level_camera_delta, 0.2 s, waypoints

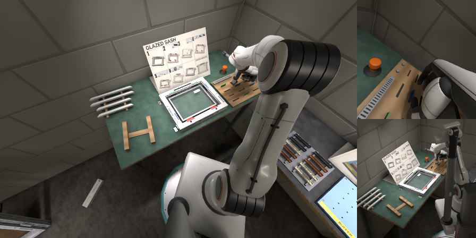R 412 646 650, 5 100 4, 87 -6 49, 26, tips 24 34 155, 24 100 156, 9 62 106, -14 57 94, -30 55 84. Base. Camera 698, 0 87 48, 100 0 0

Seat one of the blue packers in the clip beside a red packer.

R501515499500501500499t500500500i500499500m500500500r500500500l501501499 B500500500
